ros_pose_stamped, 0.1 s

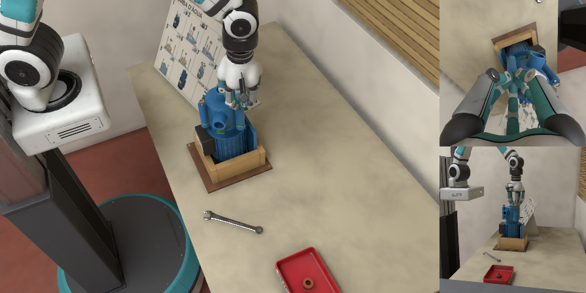R 478 -143 278, -3 6 -100, -29 95 7, 2, tips 0 -10 145, 9 -4 145, 6 6 145, -4 7 145, -8 -2 145. Base. Camera 230 -786 973, 17 60 -78, 93 -37 -8
pose: {position: {x: 0.4782, y: -0.1430, z: 0.2781}, orientation: {x: 0.149, y: -0.988, z: -0.032, w: 0.010}}
gripper: {position: 0.0018}
thumb: {thumb_x: 0.0000, thumb_y: -0.0096, thumb_z: 0.1450}
index: {index_x: 0.0088, index_y: -0.0040, index_z: 0.1451}
middle: {middle_x: 0.0059, middle_y: 0.0064, middle_z: 0.1454}
ring: {ring_x: -0.0043, ring_y: 0.0072, ring_z: 0.1450}
little: {little_x: -0.0083, little_y: -0.0025, little_z: 0.1447}
base: {forward: 0.0000, left: 0.0000, turn_left: 0.000}

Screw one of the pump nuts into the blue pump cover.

pose: {position: {x: 0.4766, y: -0.1424, z: 0.2734}, orientation: {x: -0.081, y: -0.996, z: -0.029, w: 0.020}}
gripper: {position: 0.0000}
thumb: {thumb_x: 0.0000, thumb_y: -0.0041, thumb_z: 0.1425}
index: {index_x: 0.0003, index_y: 0.0002, index_z: 0.1406}
middle: {middle_x: -0.0005, middle_y: -0.0002, middle_z: 0.1399}
ring: {ring_x: 0.0001, ring_y: -0.0003, ring_z: 0.1405}
little: {little_x: -0.0009, little_y: -0.0003, little_z: 0.1402}
